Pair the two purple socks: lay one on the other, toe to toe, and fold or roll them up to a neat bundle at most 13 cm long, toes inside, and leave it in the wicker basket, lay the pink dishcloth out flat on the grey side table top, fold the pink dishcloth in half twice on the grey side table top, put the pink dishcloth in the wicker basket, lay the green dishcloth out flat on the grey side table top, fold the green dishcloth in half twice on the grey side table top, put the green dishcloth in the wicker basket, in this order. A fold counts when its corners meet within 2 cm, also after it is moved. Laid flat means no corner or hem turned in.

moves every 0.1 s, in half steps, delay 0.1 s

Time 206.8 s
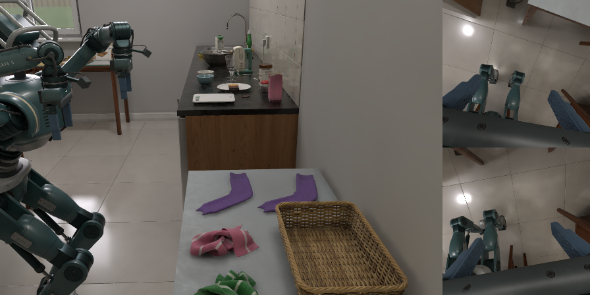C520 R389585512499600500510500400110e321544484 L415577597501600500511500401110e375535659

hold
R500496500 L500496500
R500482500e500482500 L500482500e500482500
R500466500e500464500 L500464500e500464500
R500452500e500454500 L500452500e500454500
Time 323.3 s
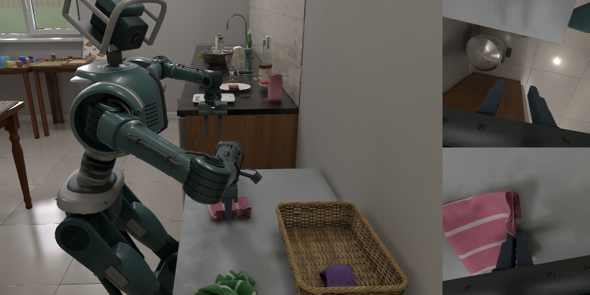C520 R504655513500600506506506400004e494586437 L491626625500600500400500498040e432566671

R498478505
R499458512
R501450515
R500454513
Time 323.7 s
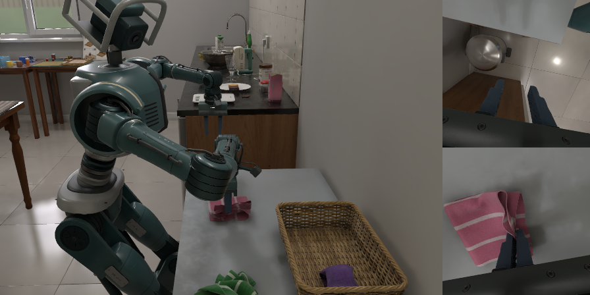C520 R504647516500600506507506400004e495583438 L491626625500600500400500498040e432566671

R499472507
R499490503
hold
hold
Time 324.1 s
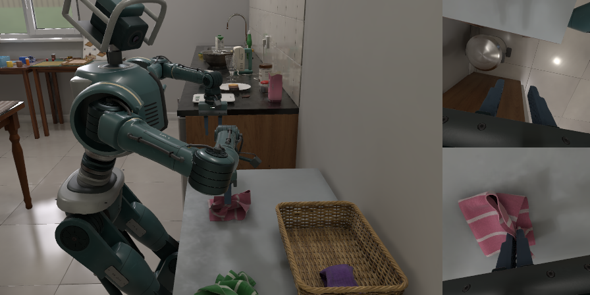C520 R504644516500600506506506400004e496582439 L491626625500600500400500498040e432566671

hold
R491510500515500499500
R484520499529500502500
R488526493537500503500
R498530490538500502500e440514438
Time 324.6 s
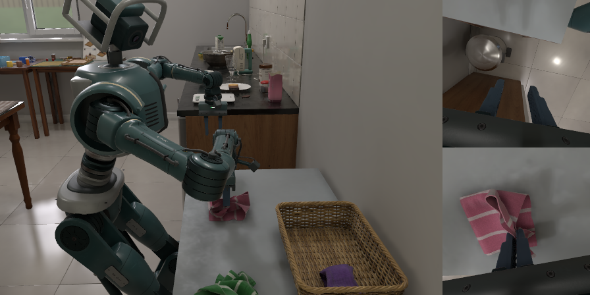C520 R502647516499598520506520402004e488585430 L491626625500600500400500498040e432566671

R501532488536500501500
R501530488531500501500
R501518493518500500500
R502506499507500501512
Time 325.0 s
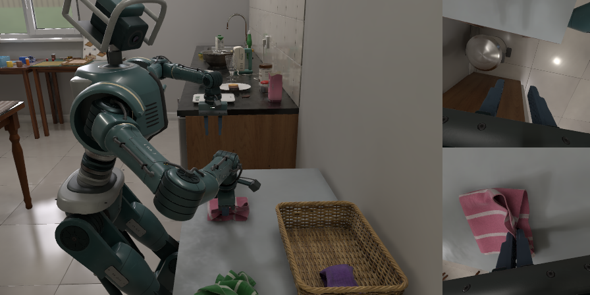C520 R502653514498590543506543410004e478587421 L491626625500600500400500498040e432566671

hold
R500498500
hold
R499498498497500499510
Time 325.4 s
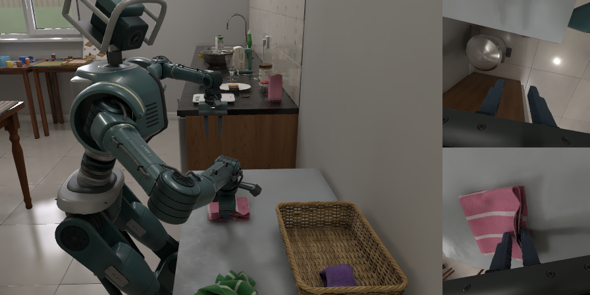C520 R502653514497590544506544411016e478587421 L491626625500600500400500498040e432566671

R500500491487500500500
R500500482475500498500
R501500478468500497500
R501496478466500498500
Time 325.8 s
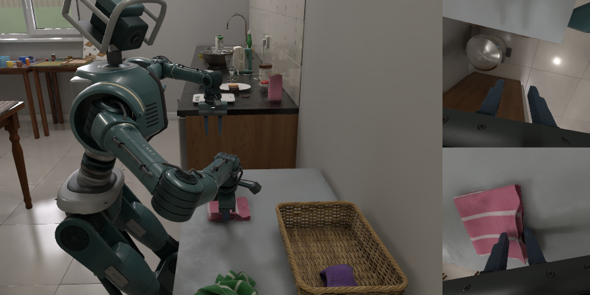C520 R502653511498594533506533406026e482586424 L491626625500600500400500498040e432566671

R501484479468500497500
R498474486471500498500
R493468499471500500500
R493468508473500499500
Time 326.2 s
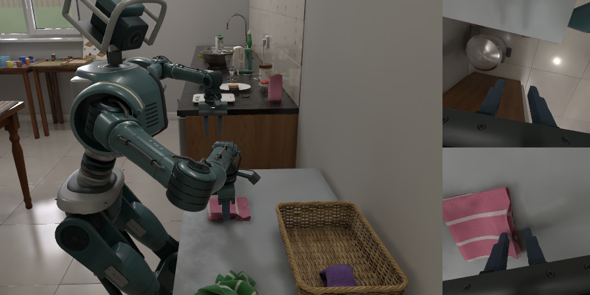C520 R502649508500599510507510401026e489583431 L491626625500600500400500498040e432566671

R494480507484500499500
hold
hold
R500500500500500500500
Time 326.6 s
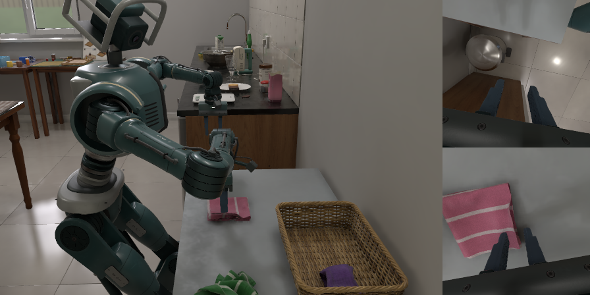C520 R501645509500600500507500400026e493582434 L491626625500600500400500498040e432566671

R501504502502502499508
R505524506513506500500
R508546507525510502500
R509550505519508502500
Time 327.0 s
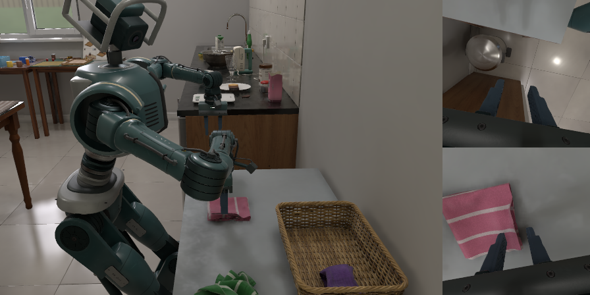C520 R501649510500600506504506400034e490585431 L491626625500600500400500498040e432566671

R504544503507504501500e491516495
R501526502
hold
hold
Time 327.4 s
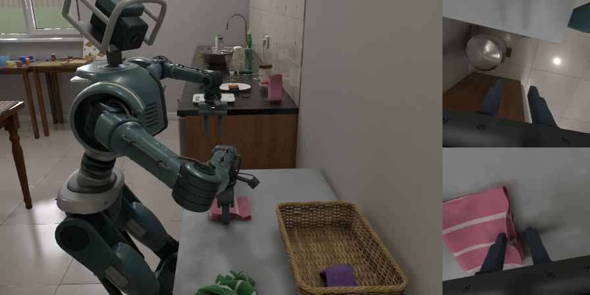C520 R502655510500599512501512401033e489587431 L491626625500600500400500498040e432566671

R500508504504500500493
R499508507506500499486
R501508511511500499500
R501508515513500500487
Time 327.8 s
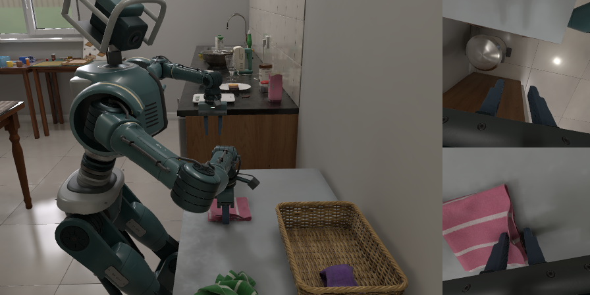C520 R502655510500599515501515401021e488587430 L491626625500600500400500498040e432566671

R501508515515500499500
R501506515517500499493
R500506518513500499493
R500506513506500499495
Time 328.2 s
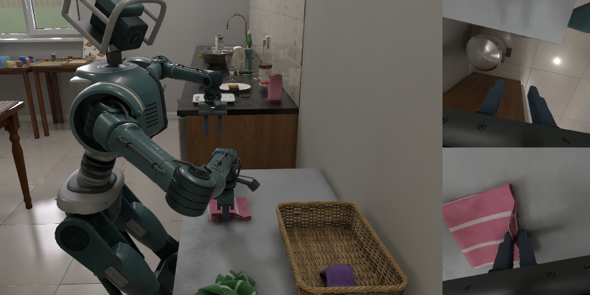C520 R502655512500597522500522403010e486588428 L491626625500600500400500498040e432567671

R499504512504500500495
R500500509
hold
R501498502
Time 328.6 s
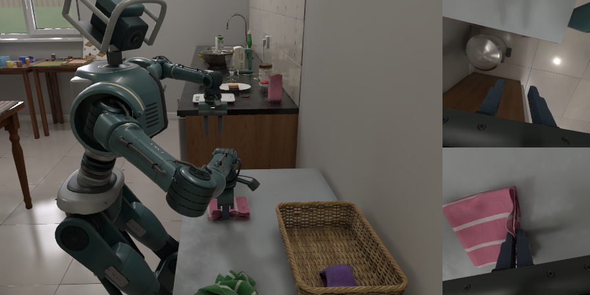C520 R502655514500597524501524403004e486588428 L491626625500600500400500498040e432567671

R500482504
R499464512500500500490
R498448519
R499438522
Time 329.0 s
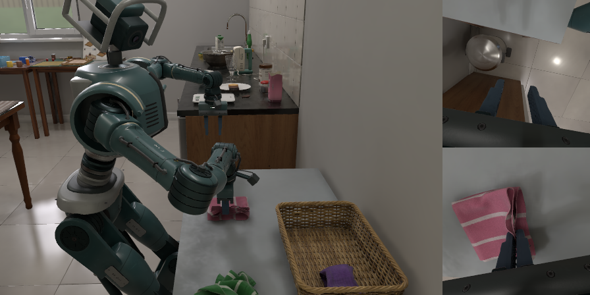C520 R502648516500597524500524403004e488586430 L491626625500600500400500498040e432567671

R499438522
R500448518e518476514
R499470512e513478509
Re504494505
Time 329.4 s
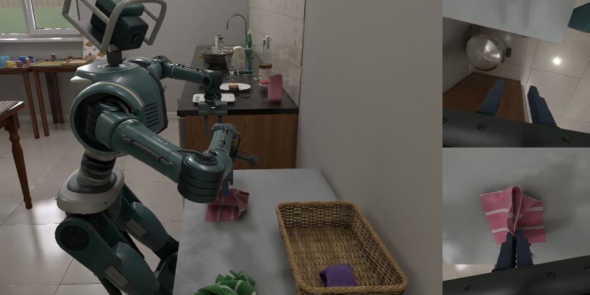C520 R502638520500597524500524403004e491581432 L491626625500600500400500498040e432566671

hold
hold
R501502497
R497514493506500499500
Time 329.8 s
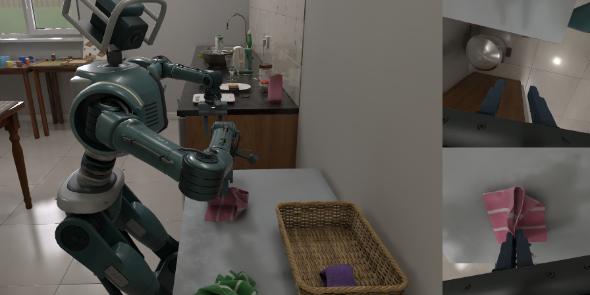C520 R502638520500597524500524403004e491581432 L491626625500600500400500498040e432566671

R492528488511500499500
R489534485513500500500
R489536485515500499500
R489540485515500499500
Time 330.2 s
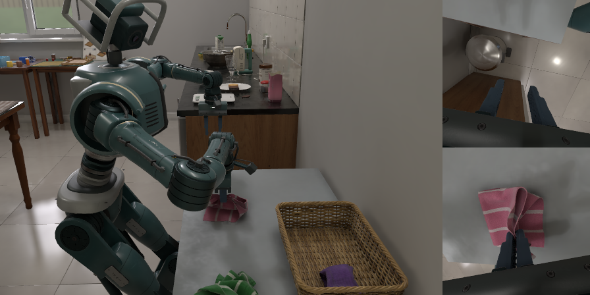C520 R500644517500594533500533406004e484585426 L491626625500600500400500498040e432566671

R490540487515500499500
R490536487515500499500
R490530489513500500500
R495518494
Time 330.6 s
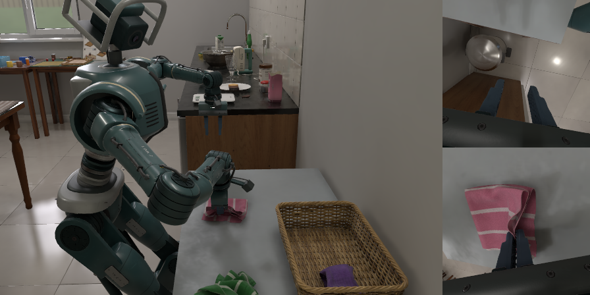C520 R497652514500590543500543410004e476588420 L491626625500600500400500498040e432566671

R499508498502500499512
R502500499
hold
R500498500
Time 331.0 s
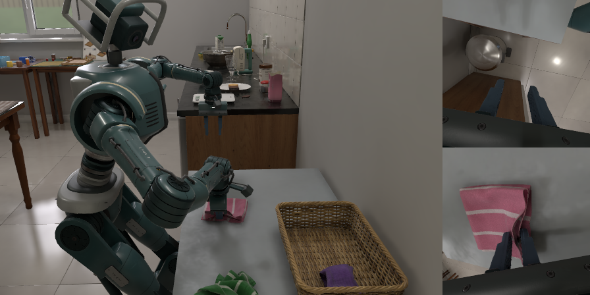C520 R497653514500590544501544410016e476589420 L491626625500600500400500498040e432566671

R500500500498500501510
R500500491487500501500
R500498482474500501500
R499498478467500500500e536488525
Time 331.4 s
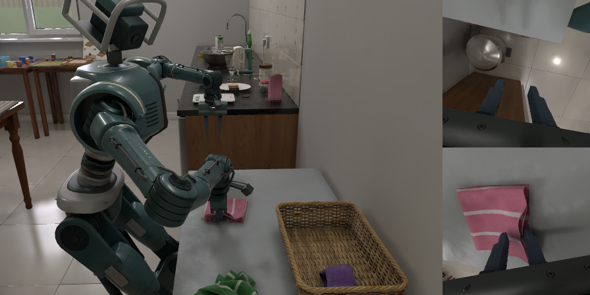C520 R497653512500593535500535407026e478588421 L491626625500600500400500498040e432566671

R499496478469498499500
R499484483479492499500
R499470487491482495500
R496472495494460492500
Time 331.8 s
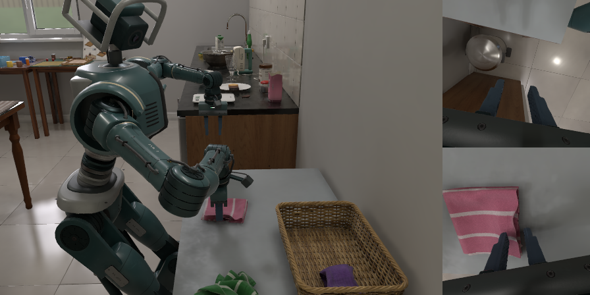C520 R497649509500598521507521402026e483585424 L491626625500600500400500498040e432566671

R494482501492436488500
R492490506490422487500
R492492506488418488500e529482524
R492494506488418488500e529480524
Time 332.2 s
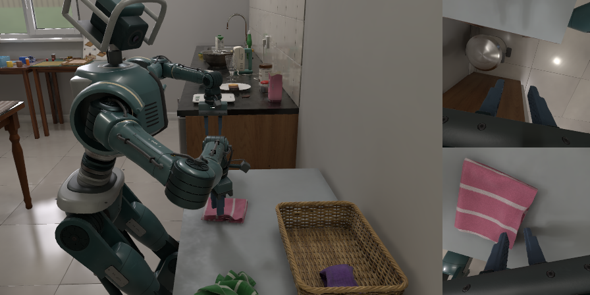C520 R496646509500599514558511419026e487582428 L491626625500600500400500498040e432566671

R494494505489416490500e528478527
R494494505488418493500
R494494505487418495500
R492496506488422497500
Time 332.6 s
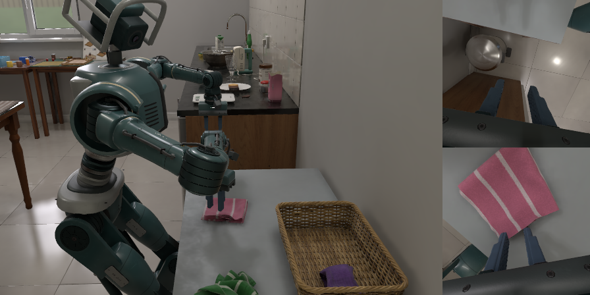C520 R494645510500600505595502468026e493578434 L491626625500600500400500498040e432566671

R494496505490434498500
R495498503495460498500
hold
R500500500500498500500
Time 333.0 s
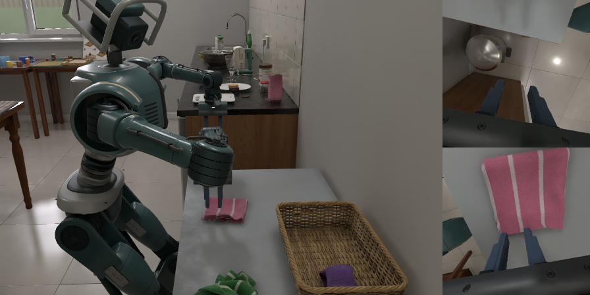C520 R493644511500600500600500499026e496576437 L491626625500600500400500498040e432566671

hold
hold
R501494493500500500514 L502500475500490500492
R502488486 L505500445500480500500
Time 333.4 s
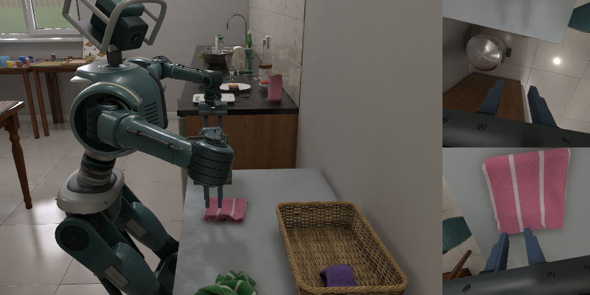C520 R493644510500600500600500499026e495576436 L491626624500600500400500495040e433566671

R502484477500502500500 L507502417500472500500
R502484471 L508502399500466500500e609452473
R504484465 L509502383500460500500e630444457
R505486463500502500500 L509502379500456500500
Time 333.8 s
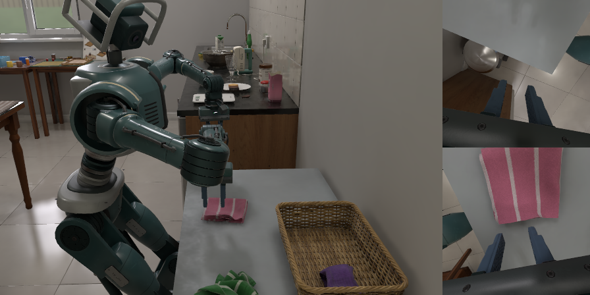C520 R494640505500600500600500498040e491573430 L493626603500600501404500472032e455556666

R504486461 L508504375500456500500
R504488461 L510504376500456500500
R504490461500502500500 L512506375500456500500e618478394
R505492460 L513508377500456500500e602484384
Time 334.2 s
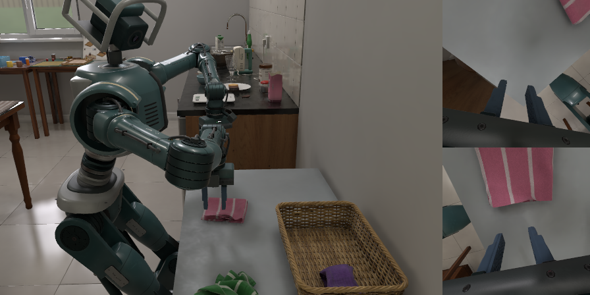C520 R495638496500600500600500497040e484571423 L495627576500600502418501443032e483550646

R505492458 L514514374499454498500e589496379
R503494459500502500500 L516520378499456498500e572508380
R504494461 L516524380499456498500e558516380
R505494460 L516526380499456498500e546520377
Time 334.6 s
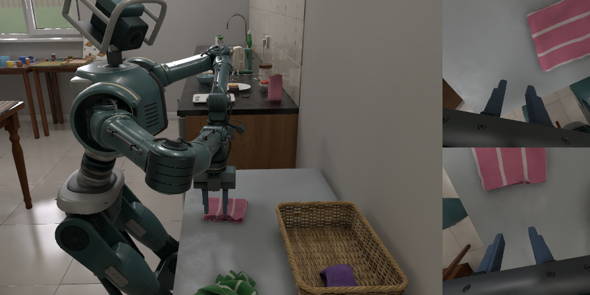C520 R496636487500600500600500495040e476570416 L498631550500600502441502419032e500551619

R505494460 L518526379499456498500e534526380
R505496458500502500500 L518526379500456500500e523528379
R504496461 L518526388500458500500
R504494465500502500500 L516522398499462498500
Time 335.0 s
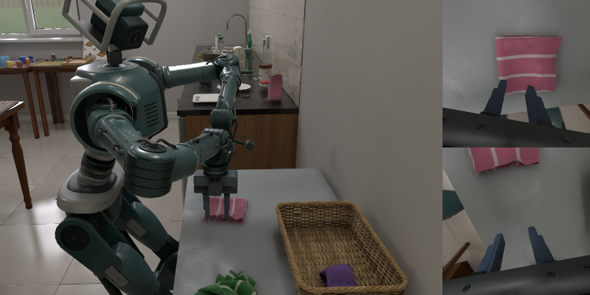C520 R497635479500600501600500494040e467568410 L502637524500600503469503405032e506557593

R503494474 L514518416499468498500
R502498481 L512514441499476498500
R501498488 L510508469
hold
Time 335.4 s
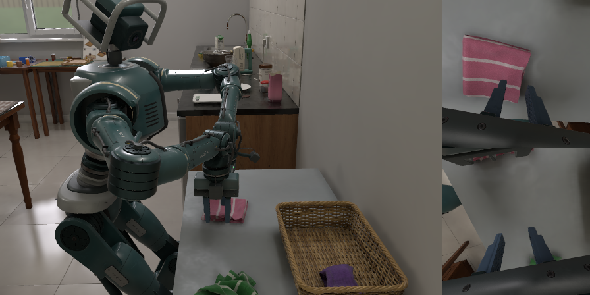C520 R497635474500600501600500494040e463568408 L504640510500600503486503401032e505561580

R500500500
hold
hold
hold
L501518497500500500497
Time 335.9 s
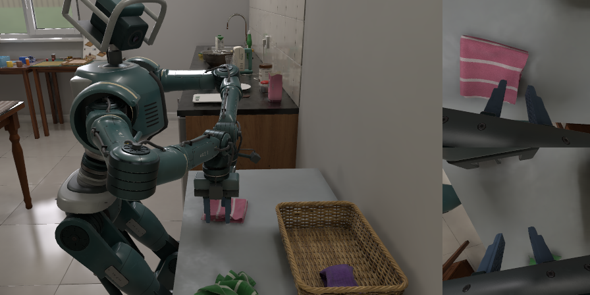C520 R497635474500600500600500494040e463568408 L504640511500600502486502401032e505561581

L499538494498500501500
L499548494e499522487
L500546496497500499500
L498542496
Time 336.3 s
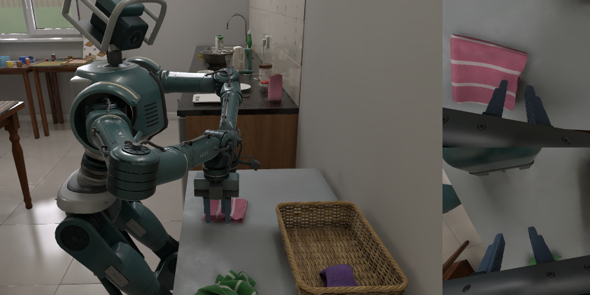C520 R497635474500600500600500494040e463568408 L504648510500600502486502401029e505566578

L499534498
L502518499
hold
hold
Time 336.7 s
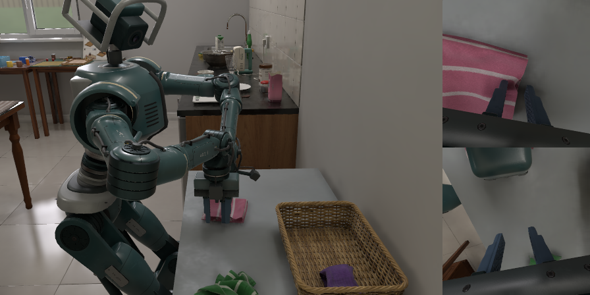C520 R497635474500600500600500494040e463568408 L504654509500600501486501401029e504569578

hold
L500500504500500500491
L502500508500500500483
L502500510
L502500510500500500483
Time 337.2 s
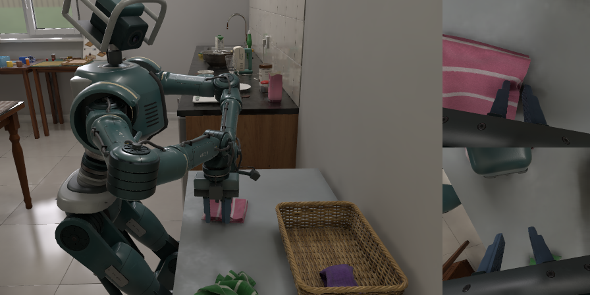C520 R497635474500600500600500494040e463568408 L504654510500600501486501401013e505568579

L501500506
L500500504502500499500
L500500504
L500500504
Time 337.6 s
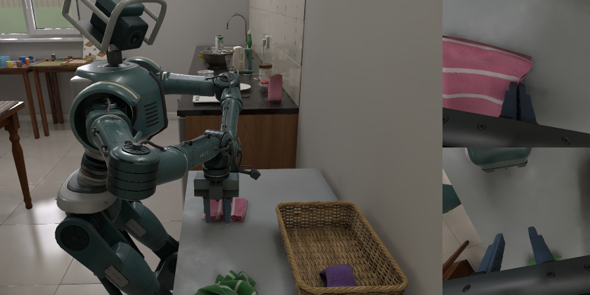C520 R497635474500600500600500494040e463568408 L504653512501600501486502401003e505568580

hold
L501496502
L500484504
L502470508
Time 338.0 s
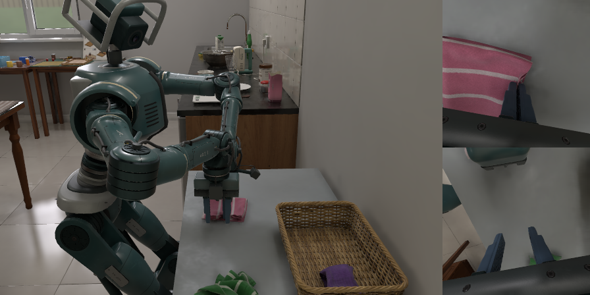C520 R497635474500600500600500494040e463568408 L505653512501600502486502401003e505568580

L502464510
L500466509
L500480504
L501492502
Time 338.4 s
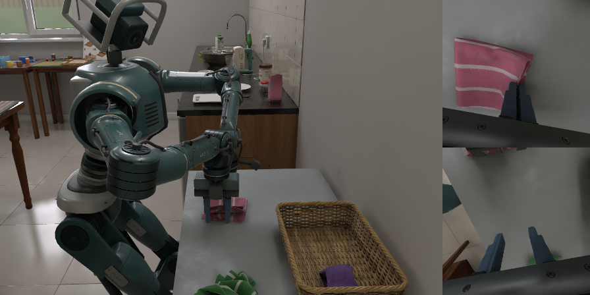C520 R497635474500600500600500494040e463568408 L505646514501600501486501401003e505563583

hold
L500500500
R500500500500500500487
R498502510 L501490511
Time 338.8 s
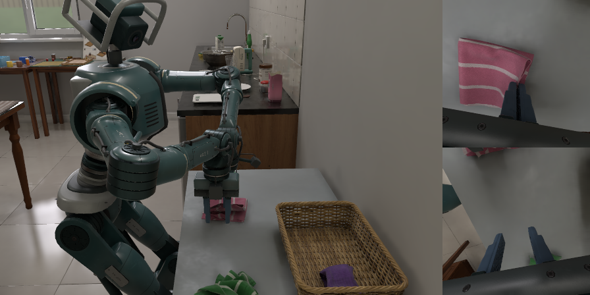C520 R497635474500600500600500494039e463568408 L505645514501600502486502401003e505563584

R497504526500502500500 L505476529
R494506543 L508464549e501466550
R492506553499504498500 L509464566e499464564
R491508555e556502534 L512470576e496470577
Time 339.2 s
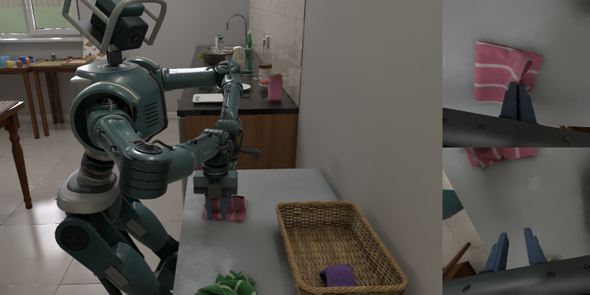C520 R496636482500600500600500492027e471569412 L506639524501600501486501401003e506557594

R491508555e555502536 L511480581e493482583
R491508557500502500500e554506541 L512492583e488486578
R491510557500504500500e554512545 L512504583498502501500
R491510557501504497500e552512549 L511516581
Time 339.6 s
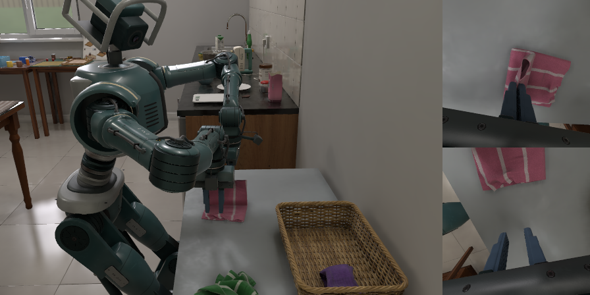C520 R494638494501600500600499490027e483570421 L509637542501600500485501401003e503554611

R491508555501504497500 L511526579
R491508555 L510536573
R492506554500502500500 L509546566
R492508548500502500500 L508548554
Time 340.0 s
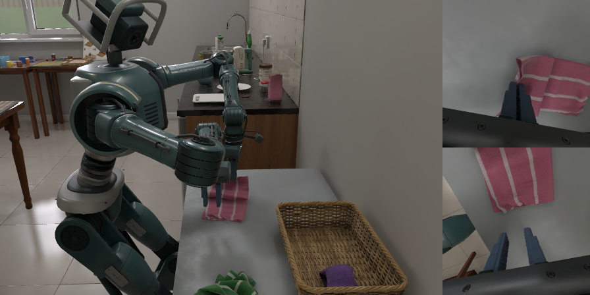C520 R492639506502600499599498488027e493573432 L511644558500600500485500401003e499558625

R495506537 L506540537500498500500
R498504523502502499500 L504526522
R498500510 L502510510500500500500
hold
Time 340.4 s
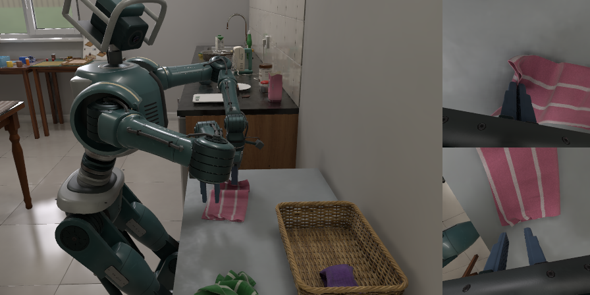C520 R491640512503600500599497487027e496575438 L511650563500600500486500401003e497561629

hold
R500504500500498500500
R497520504500486500500
R493538508500472500500
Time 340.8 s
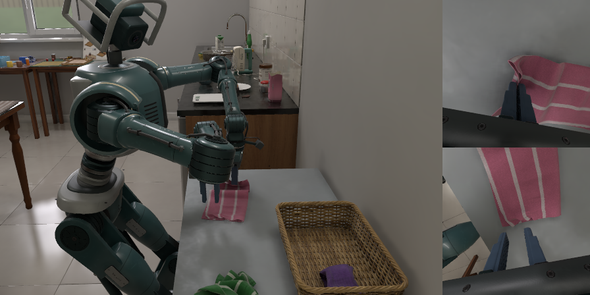C520 R491642512503600500600497491027e496576438 L511650563500600500486500401003e498561629

R493550508500466500500
R493554508500466500500
R496548506500480500500
R499536503e502512510
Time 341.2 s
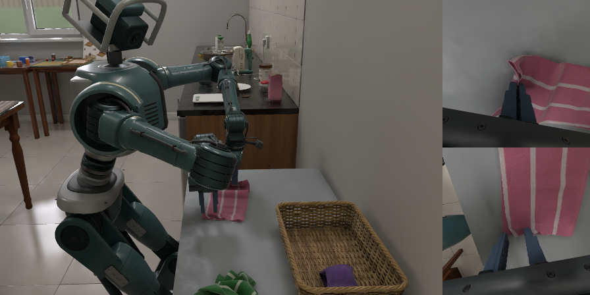C520 R489653514502600501599498512027e497581440 L511650563500600500486500401003e498561629

R500520500
hold
R500500500500500500497
R500500500
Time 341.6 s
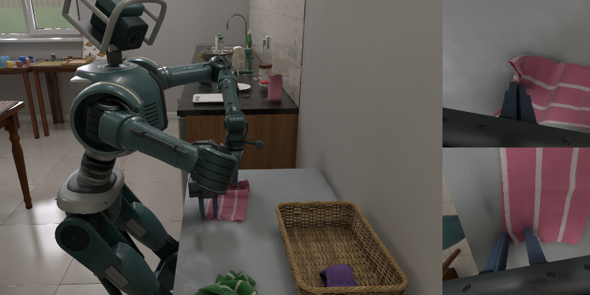C520 R489655514502600501599498512026e497581441 L511650563500600500486500401003e498561629

R500500500500498500490
hold
R500502500500500500510
hold
